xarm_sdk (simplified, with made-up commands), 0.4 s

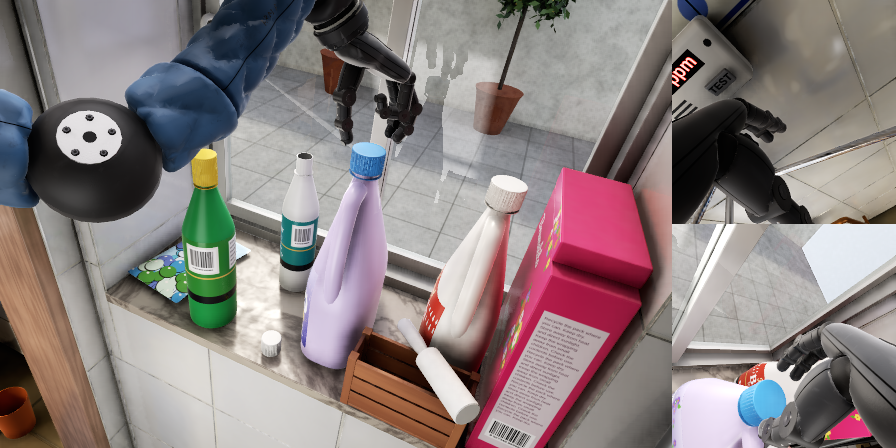R 535 -628 393, -7 -9 -99, 73 -68 1, 55, tips 17 11 124, 27 83 125, 6 83 124, -13 41 66. L 477 250 477, 0 0 -100, -100 0 0, 96, tips 17 13 122, 29 -106 123, 6 -107 125, -18 -107 121. Camera -23 -793 630, 78 28 -56, 40 -91 11
right.set_servo_cartesian([534.5, -628.5, 393.4, 179.3, 6.7, 46.8])
right.set_gripper_position(489)
right.move_thumb(16.7, 11.2, 123.7)
right.move_index(26.8, 82.7, 124.6)
right.move_middle(5.6, 83.0, 124.3)
right.move_ring(-13.1, 40.5, 66.1)
left.set_servo_cartesian([477.5, 249.9, 477.1, 179.9, 0.0, -90.0])
left.set_gripper_position(850)
left.move_thumb(16.9, 12.7, 122.0)
left.move_index(29.1, -106.0, 123.5)
left.move_middle(5.6, -106.9, 124.6)
left.move_ring(-18.0, -107.0, 121.0)

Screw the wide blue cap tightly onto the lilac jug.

right.set_servo_cartesian([533.8, -628.9, 391.2, 180.1, 0.2, 75.1])
right.set_gripper_position(507)
right.move_thumb(16.7, 10.1, 123.7)
right.move_index(27.0, 83.5, 124.7)
right.move_middle(5.6, 83.8, 124.9)
right.move_ring(-13.1, 39.7, 66.6)
left.set_servo_cartesian([477.7, 249.5, 477.0, 180.0, 0.0, -90.0])
